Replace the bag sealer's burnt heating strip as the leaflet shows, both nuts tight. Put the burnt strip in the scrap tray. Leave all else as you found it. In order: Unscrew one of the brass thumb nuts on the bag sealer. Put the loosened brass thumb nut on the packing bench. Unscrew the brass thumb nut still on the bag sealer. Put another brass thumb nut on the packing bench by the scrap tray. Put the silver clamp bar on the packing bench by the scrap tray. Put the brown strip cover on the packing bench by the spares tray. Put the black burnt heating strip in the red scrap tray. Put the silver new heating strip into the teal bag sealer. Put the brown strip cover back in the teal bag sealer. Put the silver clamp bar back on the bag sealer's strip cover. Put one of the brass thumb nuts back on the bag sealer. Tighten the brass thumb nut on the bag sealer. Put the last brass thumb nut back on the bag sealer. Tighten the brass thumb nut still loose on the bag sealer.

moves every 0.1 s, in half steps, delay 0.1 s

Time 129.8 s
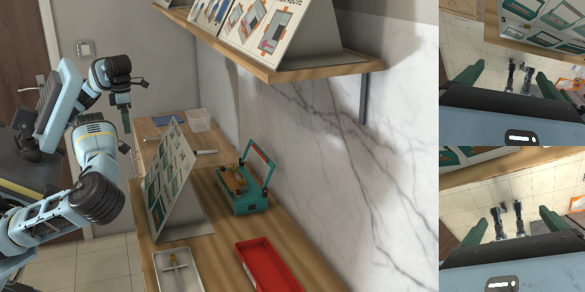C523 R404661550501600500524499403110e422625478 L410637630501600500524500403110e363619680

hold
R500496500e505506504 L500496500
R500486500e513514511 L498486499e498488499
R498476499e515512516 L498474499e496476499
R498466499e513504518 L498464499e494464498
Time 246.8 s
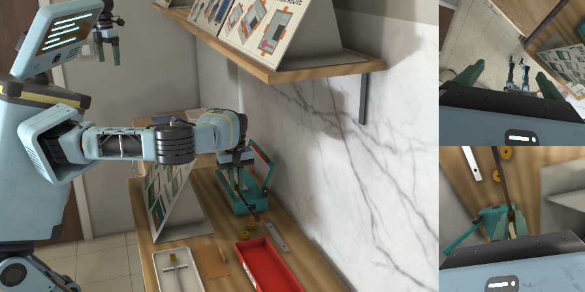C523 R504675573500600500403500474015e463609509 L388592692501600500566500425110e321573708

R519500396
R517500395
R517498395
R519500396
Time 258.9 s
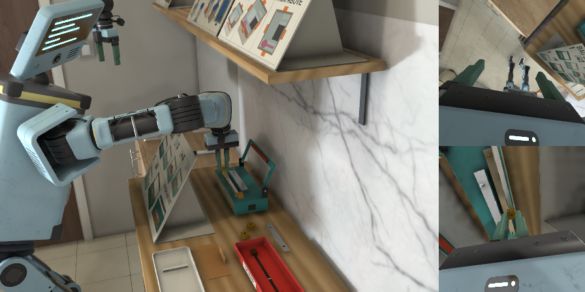C523 R491675626501600500403501477016e469601554 L388592692501600500566500425110e321573708

R479512586
R487522553
R495524522
R499518502500500500500
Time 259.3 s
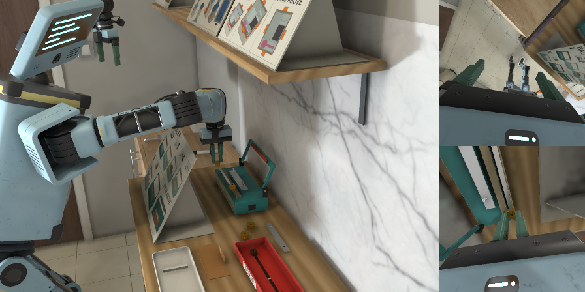C523 R488679638500600500403501476016e467605567 L388592693501600500566500425110e321573708

hold
hold
hold
hold
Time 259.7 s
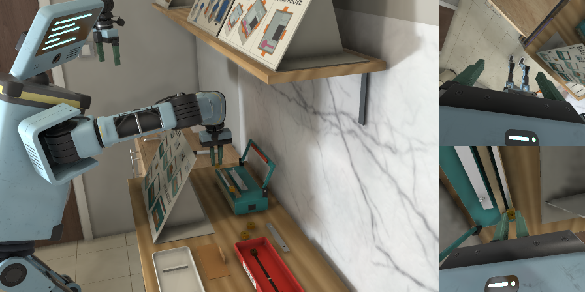C523 R488680638500600500403500476016e467605567 L388592692501600500566500425110e321573708

R502500500
hold
hold
hold
R504502501
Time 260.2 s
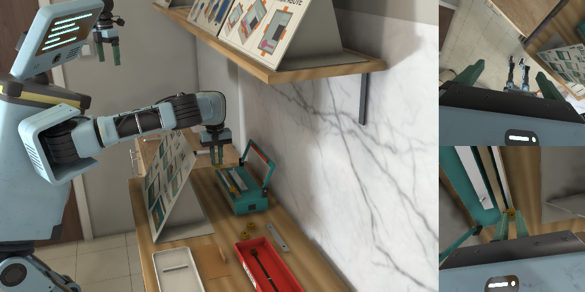C523 R488680638500600500403500476016e467605567 L388592692501600500566500425110e321573708

R509504502
R511504501
R511504501
R509504504
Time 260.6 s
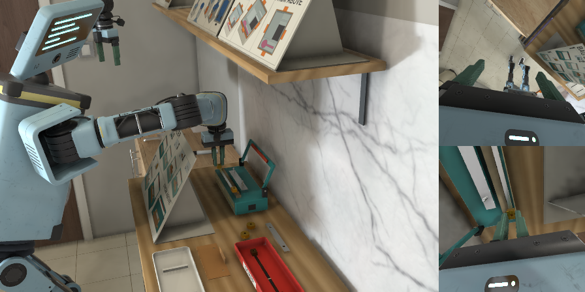C523 R490681639500600500403500476016e467607568 L388592692501600500566500425110e321573708

R511504503
R511504503
R511504501
R507506502
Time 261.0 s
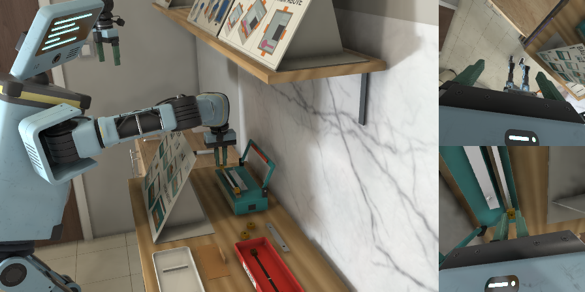C523 R493682639500600500403500476016e466608569 L388592692501600500566500425110e321573708

R504508501
R502512500
R500500500
hold
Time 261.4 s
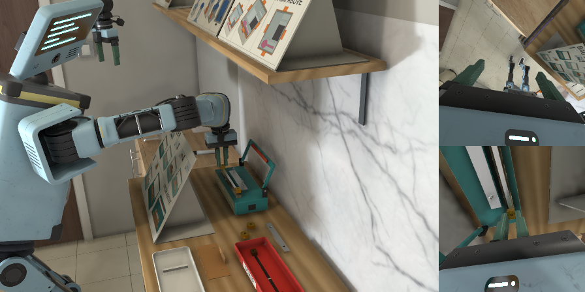C523 R493682639501600500403500476016e466608570 L388592692501600500566500425110e321573708

R502500500
hold
hold
hold
